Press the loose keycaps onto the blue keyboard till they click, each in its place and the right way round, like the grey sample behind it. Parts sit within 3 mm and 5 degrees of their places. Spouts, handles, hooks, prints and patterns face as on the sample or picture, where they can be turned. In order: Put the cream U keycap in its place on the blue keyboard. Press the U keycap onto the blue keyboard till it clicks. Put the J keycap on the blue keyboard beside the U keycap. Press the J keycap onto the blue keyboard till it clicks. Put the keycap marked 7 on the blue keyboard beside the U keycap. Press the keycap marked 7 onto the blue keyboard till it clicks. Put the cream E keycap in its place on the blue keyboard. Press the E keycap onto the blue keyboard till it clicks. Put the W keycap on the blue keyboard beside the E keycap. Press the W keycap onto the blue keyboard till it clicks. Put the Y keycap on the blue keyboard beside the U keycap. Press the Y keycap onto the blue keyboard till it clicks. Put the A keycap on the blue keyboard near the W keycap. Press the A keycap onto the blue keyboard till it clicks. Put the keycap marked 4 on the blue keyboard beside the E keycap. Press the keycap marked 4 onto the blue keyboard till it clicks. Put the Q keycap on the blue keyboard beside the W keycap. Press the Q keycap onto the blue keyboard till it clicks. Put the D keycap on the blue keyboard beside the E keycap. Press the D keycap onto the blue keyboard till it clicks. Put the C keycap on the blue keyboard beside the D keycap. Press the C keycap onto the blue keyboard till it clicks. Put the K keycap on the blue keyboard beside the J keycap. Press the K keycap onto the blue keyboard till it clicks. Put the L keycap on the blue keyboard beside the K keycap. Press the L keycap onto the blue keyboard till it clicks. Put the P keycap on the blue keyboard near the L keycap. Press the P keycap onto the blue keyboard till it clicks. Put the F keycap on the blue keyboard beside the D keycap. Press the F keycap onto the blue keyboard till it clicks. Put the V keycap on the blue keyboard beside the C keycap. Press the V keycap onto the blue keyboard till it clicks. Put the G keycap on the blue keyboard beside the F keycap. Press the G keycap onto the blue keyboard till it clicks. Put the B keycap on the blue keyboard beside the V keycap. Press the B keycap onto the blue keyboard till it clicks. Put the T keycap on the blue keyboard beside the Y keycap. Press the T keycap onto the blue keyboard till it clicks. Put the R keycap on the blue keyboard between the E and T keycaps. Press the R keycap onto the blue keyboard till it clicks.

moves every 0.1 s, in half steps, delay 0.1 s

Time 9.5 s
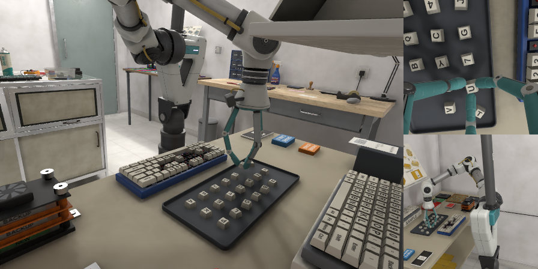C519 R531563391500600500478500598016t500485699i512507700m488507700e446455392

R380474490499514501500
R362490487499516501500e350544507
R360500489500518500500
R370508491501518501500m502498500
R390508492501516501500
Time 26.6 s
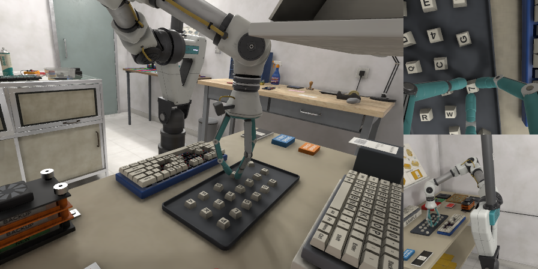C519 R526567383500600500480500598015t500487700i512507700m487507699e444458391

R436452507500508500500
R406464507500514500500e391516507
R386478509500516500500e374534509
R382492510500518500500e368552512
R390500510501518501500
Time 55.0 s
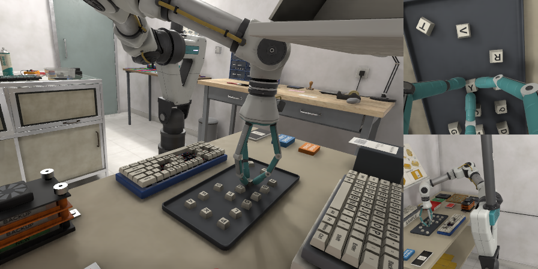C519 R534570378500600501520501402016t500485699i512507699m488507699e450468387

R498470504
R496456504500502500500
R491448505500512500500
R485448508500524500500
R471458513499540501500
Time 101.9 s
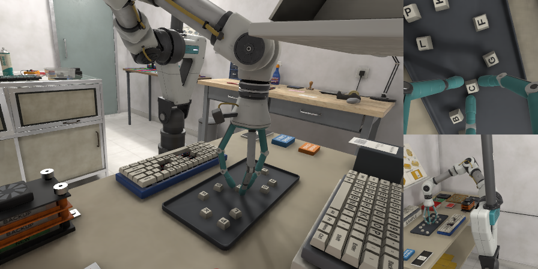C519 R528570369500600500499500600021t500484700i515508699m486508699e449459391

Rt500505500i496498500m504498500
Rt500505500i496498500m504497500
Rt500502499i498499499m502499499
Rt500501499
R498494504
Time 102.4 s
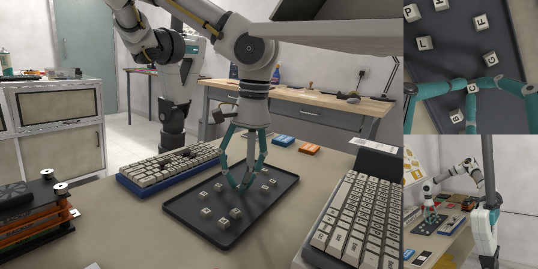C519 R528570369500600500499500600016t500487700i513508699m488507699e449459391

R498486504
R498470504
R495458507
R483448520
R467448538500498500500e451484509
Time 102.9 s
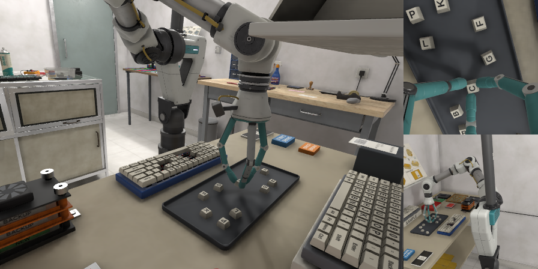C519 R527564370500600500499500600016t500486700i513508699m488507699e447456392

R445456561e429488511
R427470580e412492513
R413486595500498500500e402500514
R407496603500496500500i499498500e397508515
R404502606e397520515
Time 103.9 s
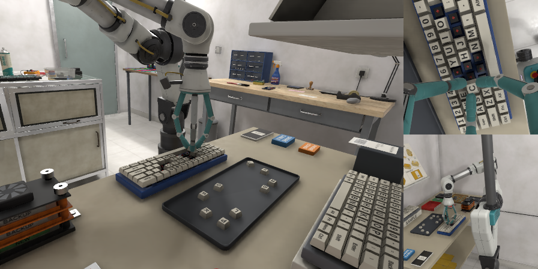C519 R496560404501600500496500600016t500486700i513507699m488508699e412459398

Re489512499
hold
hold
hold
R500504503
R500510500
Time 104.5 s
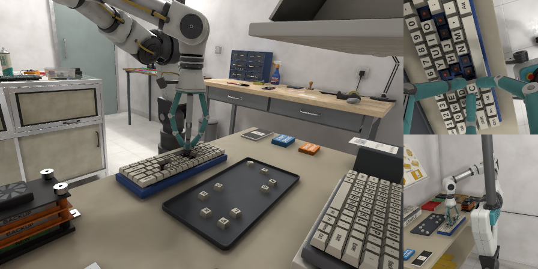C519 R495561405500600500496500600016t500486700i513507699m488508699e411460399

R500510500500502500500
R500506500t500501500i499500500m501499500
Rm500499500
Rt500499500i501500500m499500500
Ri501500500m499501500
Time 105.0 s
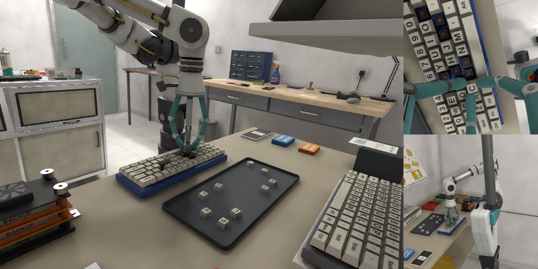C519 R495562405500600500497500600017t500486700i514508700m487508699e412460398

Rt500498500i502501500m498501500
Rt500497500i503501500m498502500
Rt500496500i502501500m498501500
hold
R501496504t500499500
R501492504
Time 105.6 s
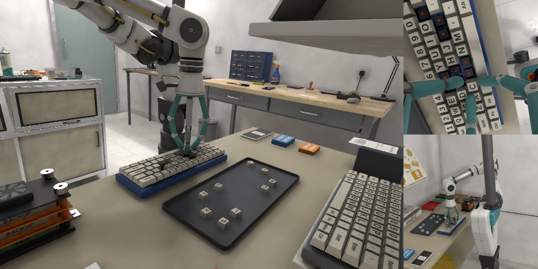C519 R495562405500600500497500600024t500481700i516509700m484509700e412460398

R501490504
R500490503
hold
hold
hold
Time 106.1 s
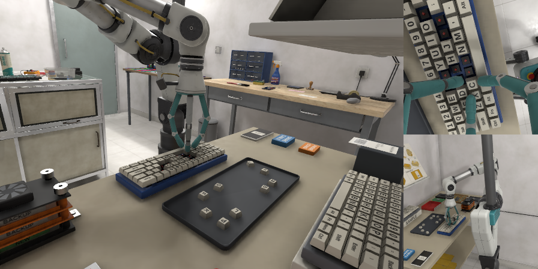C519 R495561405500600500497500600024t500481700i516509700m484509700e411460398

R500498506t500503500i497499500m502498500
Rt500506500i495498500m504497500
Rm504497500
Rt500506500i496497500m505498500
Rt500506500i496497500m505498500
R500500503t500506500i496497500m505498500
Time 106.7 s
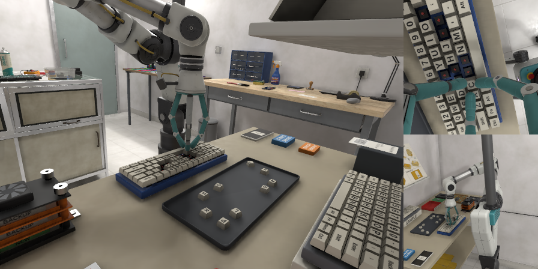C519 R495561405500600500497500600010t500489700i511506700m490506700e411460398

R500504503t500506500i495498500m504497500
R500510503t500505500i495498500m504497500
R500516503i495497500m504497500
R501520504t500503499i498498499m503498499
R500528503t500503499i498498499
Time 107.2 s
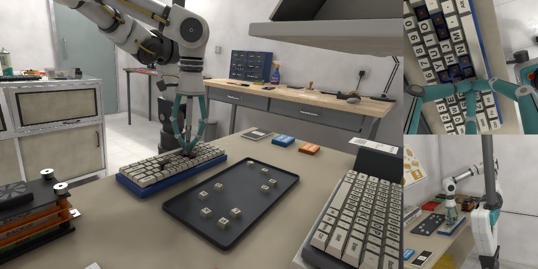C519 R495562405500600500497500600000t500495700i505504700m494504700e412460398

R500534503
R500534503
R500534503
hold
hold
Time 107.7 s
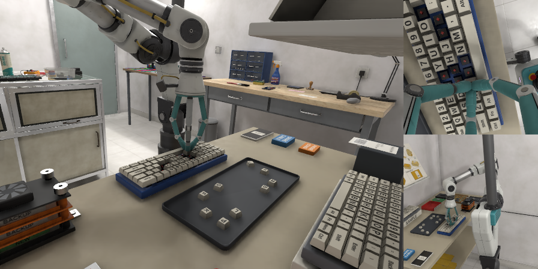C519 R495563405500600499497501600000t500495699i506504699m494504699e413459398

R500510503
R499490501
R501484499t500499500i501500500m499500500
R502480493t500491500i506503500m494503500
R505478479t500487500i510505500m490505500
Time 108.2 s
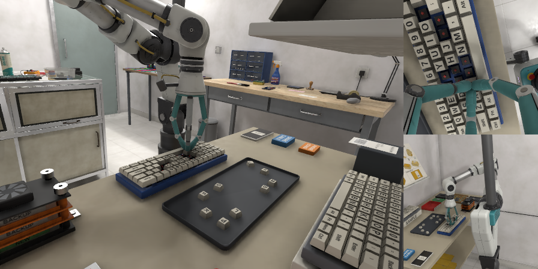C519 R495561405500600500497500600003t500493699i507504699m493504699e412459398

R511478458500502500500t500488500
R516484431t500494500
R521488410500504500500i502501500m498501500
R524494392
R527496381499504499500
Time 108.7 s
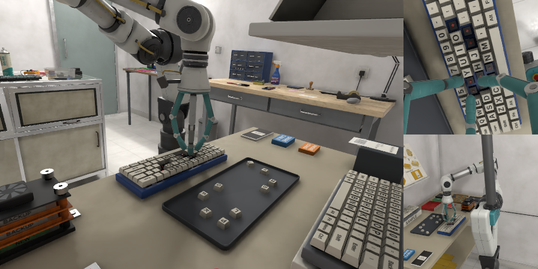C519 R498558390500600501498499600025t500481700i516509700m484509700e414459398

R529498374499504499500
R529500374499506499500
R530504375
R527512378497504500500
R527518387497504500500
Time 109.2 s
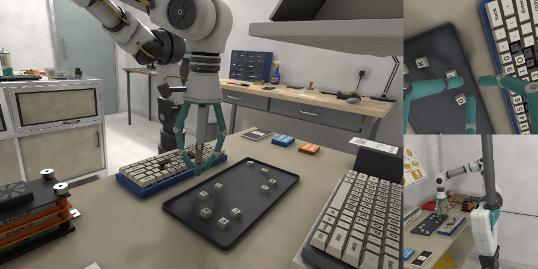C519 R505560360500600501502499600025t500481700i516509700m484509700e425459394

R522526402497504500500
R518528424497504500500e545532478
R512526448e533528483
R506520471499502499500
R502512487499502499500
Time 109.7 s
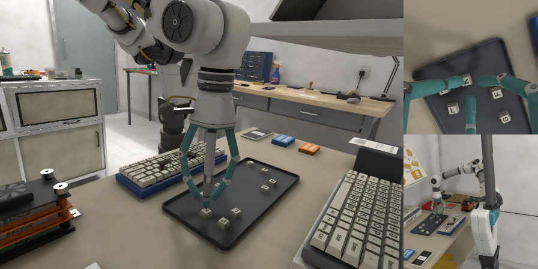C519 R507565347500600501504499600025t500481700i516509700m484509700e434463390

hold
R500500503
hold
hold
R501508501
R501516501
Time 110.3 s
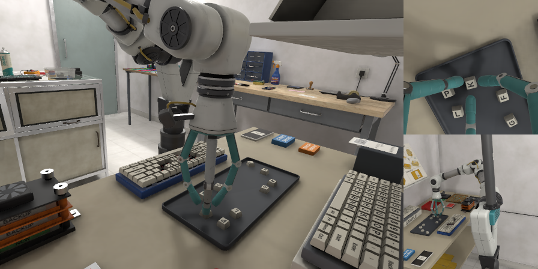C519 R508566346500600500505500600025t500481700i516509700m484509700e434463390

R501520501
R501514501
R500506503
hold
hold
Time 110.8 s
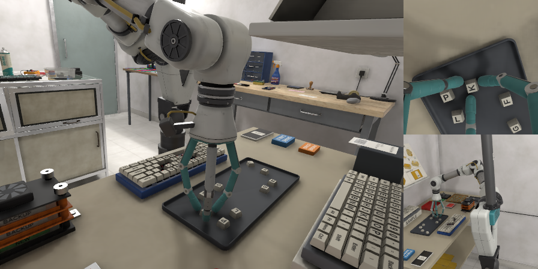C519 R508570346500600500505500600025t500481700i516509700m484509700e435464389

Rt500503500i497499500m503498500
Rt500505500i495497500m505497500
Rt500505500
Rt500505500i495497500m505497500
Rt500502499i498499499m502499499
hold
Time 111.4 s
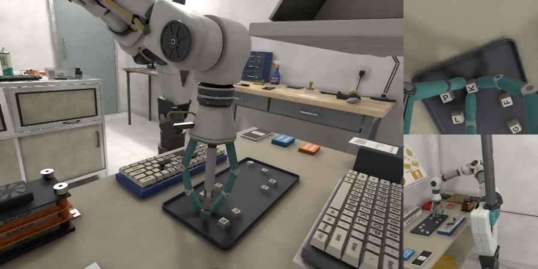C519 R508570346500600500505500600015t500486700i512507700m488507700e435464389

hold
R500492503t500501500
R500486503
R498470504
R497458508
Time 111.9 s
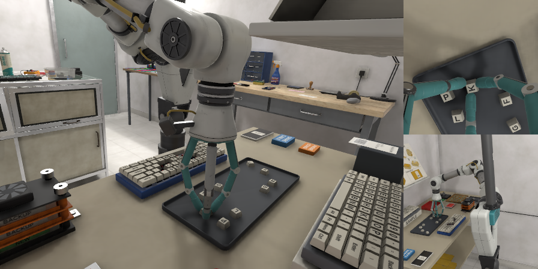C519 R508568346500600500505500600016t500485700i512507699m488507699e435464390

R488448522
R477446543500498500500
R460456569500496500500
R447468591500494500500e413504520
R435486607500492500500
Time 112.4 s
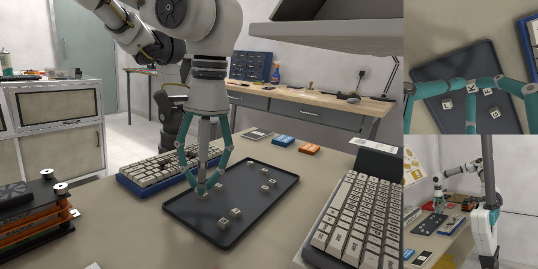C519 R502559355500600500503500600016t500485700i512507699m488507699e424460393

R432496616501492501500
R429504618501492501500
R433506614501494501500
R441506602501494501500
R452506584501494501500e431578514
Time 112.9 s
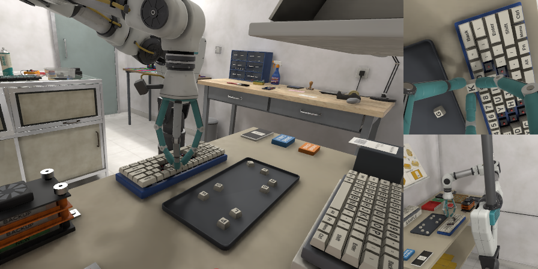C519 R489560378501600499498501600016t500485700i512507699m488507699e403469399

R469504558e453564508
R481504536e471546504
hold
hold
hold
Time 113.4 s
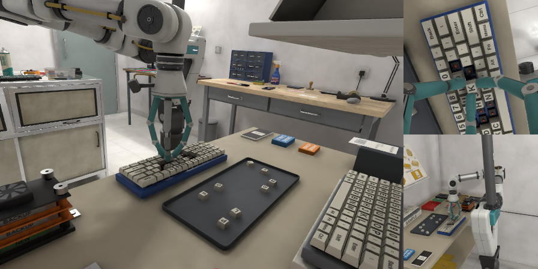C519 R484561386500600500496500600016t500485700i512507699m488507699e397477400

Rt500502499
hold
hold
R500502503500498500500
R500506503
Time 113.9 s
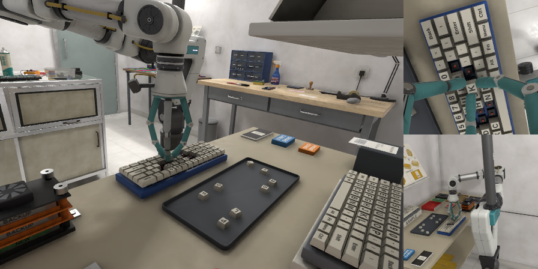C519 R484561386500600500495500600016t500486699i512507699m488507699e397477400

R500508503
Rt500501500i499499500
Rm501500500
Rt500499500i501500500m499500500
Rt500499500i501501500m499501500
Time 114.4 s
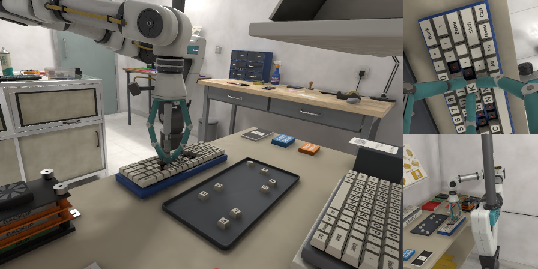C519 R484562386500600500495500600016t500485699i513508700m488508700e397477400

Rt500498500i502501500m498501500
Rt500497500i502501500m498501500
Ri502501500m497501500
Rm498501500
hold
R501492504
R501488504
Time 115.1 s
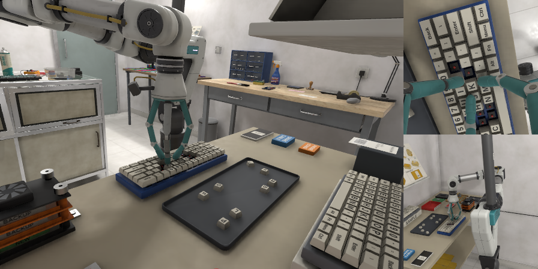C519 R484562386500600500495500600024t500482699i516509700m484509700e397477400

hold
hold
hold
hold
Rt500505500i495497500m505497500
R500500503
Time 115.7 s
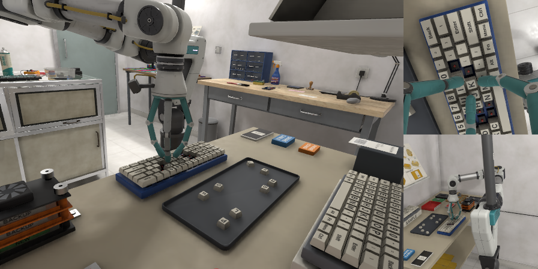C519 R484561386500600500495500600022t500483699i515509700m485509700e397477400

Rt500505500i495497500
Rt500505500i495497500m505497500
R500500503t500505500i495497500m505497500
Rt500505500i495497500m505497500
R500504503t500505500i495497500m505497500
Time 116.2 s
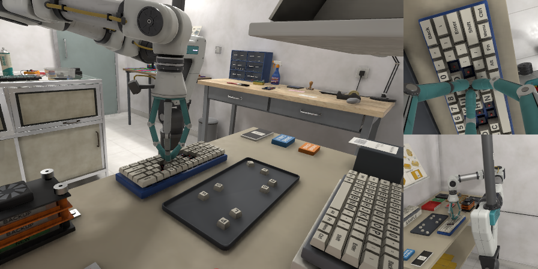C519 R484561386500600500495500600003t500492699i506504700m493504700e397477400

R501508501t500505500i496497500m505497500
R503516503t500501500i497498499m502499499
R503520503t500502499i496498498m504498498
R500528503t500503499
R501534501
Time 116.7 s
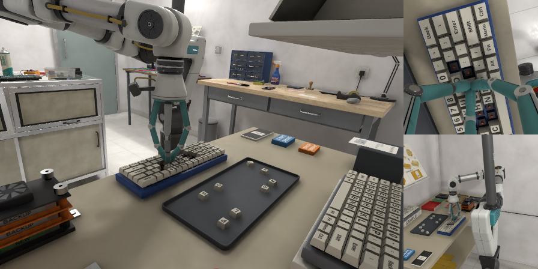C519 R484563386500600500495500600000t500494699i505503699m495503699e397477400

R500534503m503498500
hold
hold
R500510503
R501490501t500502500m503498500
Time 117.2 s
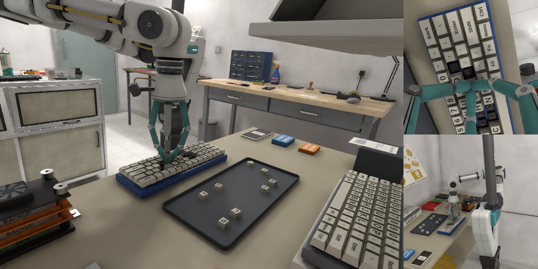C519 R484563386500600499495501600000t500494699i505503699m495503699e397477400

R504484499t500499500i499500500m499500500
R510480493t500492500i506504500m493504500
R524476481499502499500t500488500i510506500m490506500
R539478465499504499500i510506500m491506500
R559482443499508499500
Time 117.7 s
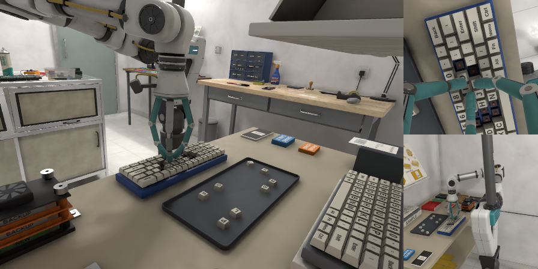C519 R487560383500600500496500600021t500483700i514508699m486508700e401471399

R577488427499510499500m498501500
R589494417499510499500
R595498411497510497500
R595504408497510497500
R594510410497512497500
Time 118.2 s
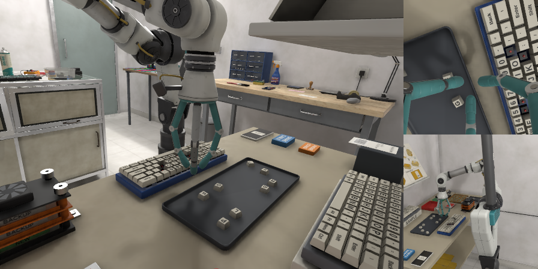C519 R505559365501600500503500600024t500481700i516509699m484509699e424458394

R589520414497512497500e606512474
R582526421497512497500
R565528438497510497500
R548526454497508497500
R527520476
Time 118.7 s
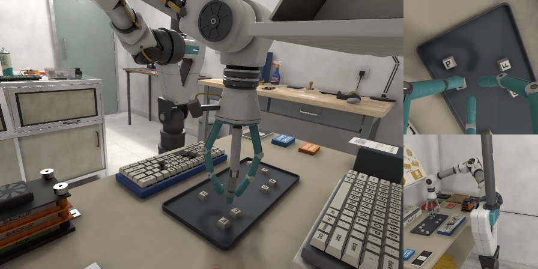C519 R521565348501600499511501599024t500481700i516509699m484509699e444461390

R512512489
R504504499499502499500
hold
hold
hold
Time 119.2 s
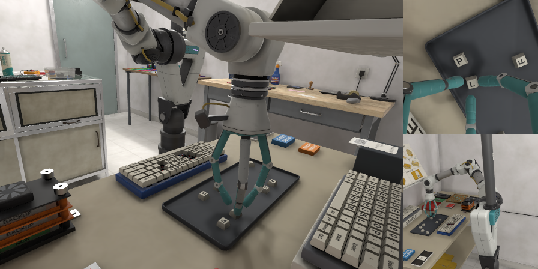C519 R522566347502600499512501599024t500481700i516509699m484509699e447462389

hold
R497506503
R496516504
R496520504
R498516504t500503500i498499500m502499500
Rt500505500i496498500m504498500
R500502503t500505500m504497500
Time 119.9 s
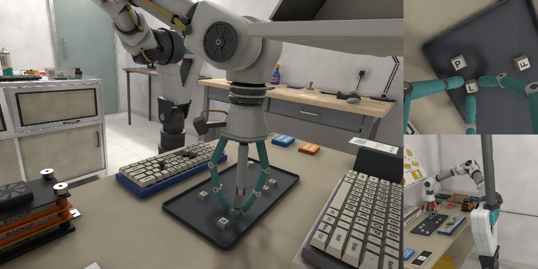C519 R522570347502600499512501599022t500483700i515509699m485509699e447463389

Rt500505500i496498500m504497500
Rt500501500i496498500m500499500
Rt500502499i499499499m502499499
R500496503t500502499i499499499m503498499
R500492503
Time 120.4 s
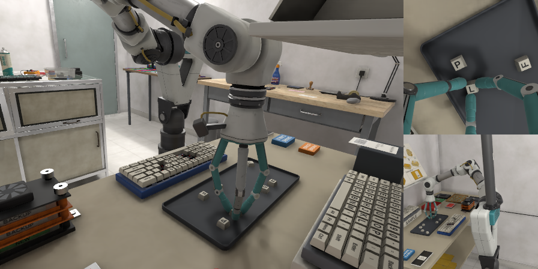C519 R522570347502600498512501599016t500486700i512507699m487508700e447463389

R500484503
R498470504499498499500m502498499
R497458506500496500500
R491448511499488501500
R484448518499476501500
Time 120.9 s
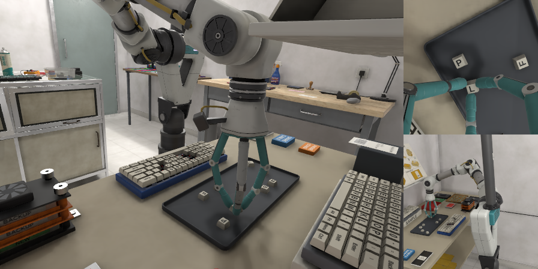C519 R521564347502600498510501599016t500487700i512507699m487508700e445461390

R470456530499458501500
R456468540500444503500e438506503
R441482551500430503500
R432492559500422503500
R425496566500416503500
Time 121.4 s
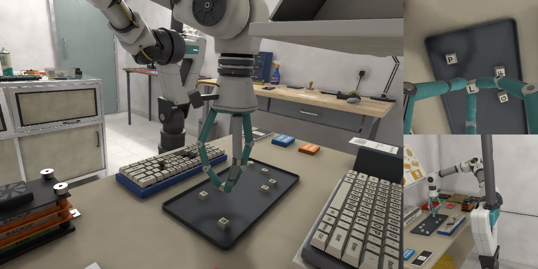C519 R514558354502600498476502597016t500487700i512507699m487508700e432461391

R421498571500414503500
R420498572501414504500
R418498574501414504500
R420500572501414504500e401570516
R421502571501414501500
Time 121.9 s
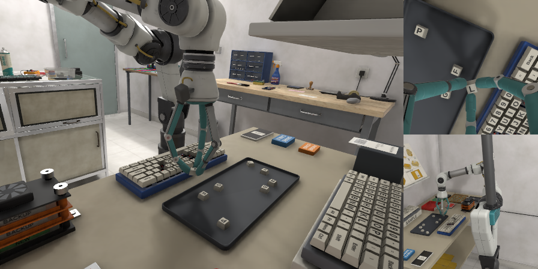C519 R496558370501600499420502560016t500487700i512507699m487508700e410469395

R427504566503416503500
R435506559503420503500
R449506548501428504500
R463506536500440503500
R476504524500456503500
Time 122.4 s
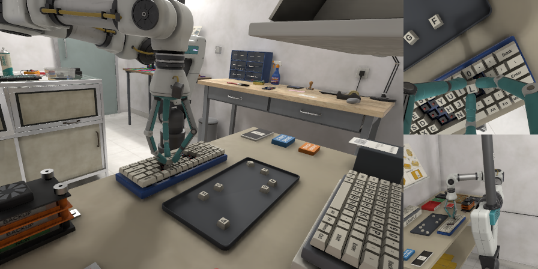C519 R483560381501600500400500508016t500487700i512507699m487508700e396488399

R487502515501472501500
hold
hold
hold
hold
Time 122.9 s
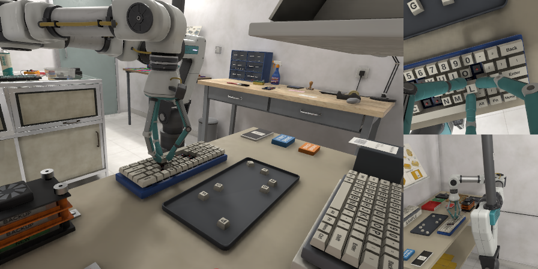C519 R481560383500600501400500495016t500487700i512507699m487508700e394491400

R501504501
R503508503
R503510503
hold
Rt500501500i499500500m500499500
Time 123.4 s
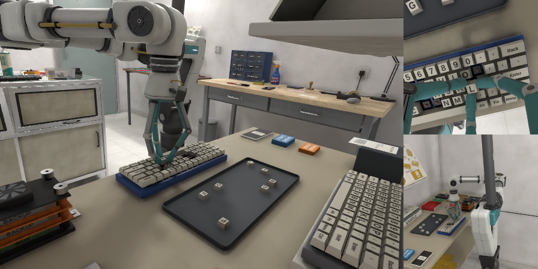C519 R481562383500600501400500496016t500487700i512507699m487508700e394491400

R501498501t500499500i501500500m499500500
Rt500498500i501501500m499501500
Rt500498500i502501500m498501500
Rt500497500i503502500m498502500
R500496503t500497500i502501500m498501500
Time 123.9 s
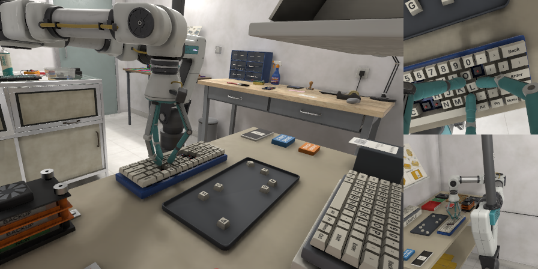C519 R482562383500600501400500496020t500484700i514508699m486509700e395491400

hold
hold
R500492503i501500500
R500490503
R500490503
hold
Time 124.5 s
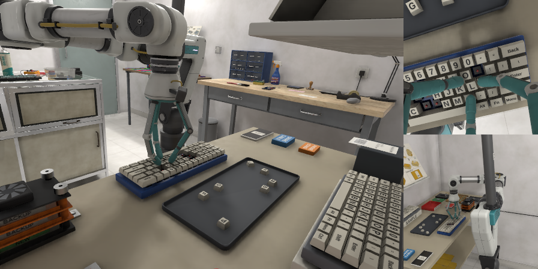C519 R481561383500600501400500496024t500482700i516509699m484509700e394491400

hold
hold
R500496503t500506500i496498500m505497500
R498496504
Rt500506500i496498500m505497500
R501498504t500506500i496498500m505497500
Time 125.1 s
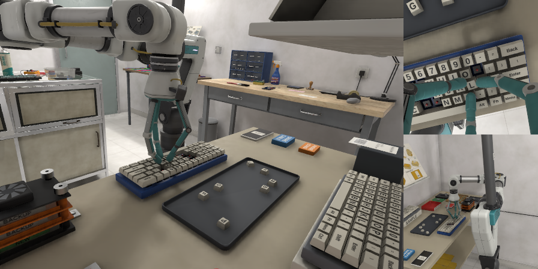C519 R481561383500600501400500496014t500488700i512507699m489507700e394491400

R501500504t500506500i496498500m505497500
Rt500506500i496498500m505497500
R500502503t500506500i496497500m505497500
R500502503i496497500m504497500
R500502503499508499500i496497500
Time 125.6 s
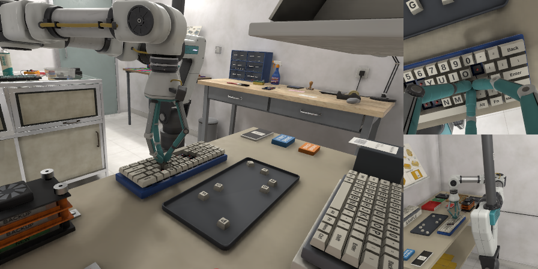C519 R481562383500600501400500496000t500495700i507504700m495504701e394491400

R500502503499516499500i495497500
R500500503499522499500t500504498i498499499m504497498
R501500501500522500500
R501494501499516501500
R501484504i497498499m504496499
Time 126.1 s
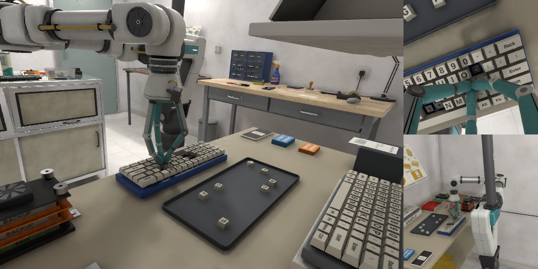C519 R481562383500600500400500509000t500496700i506504700m495504700e394492400

R496478514
R492476524
R492484521
R495490513
hold
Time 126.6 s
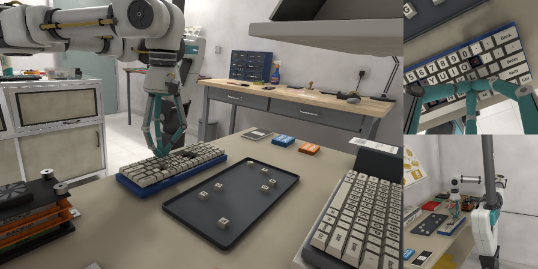C519 R480559386500600500400500510000t500495700i506504700m495504701e393495400

hold
hold
R500498503
R503502497
R505510487
R508518482
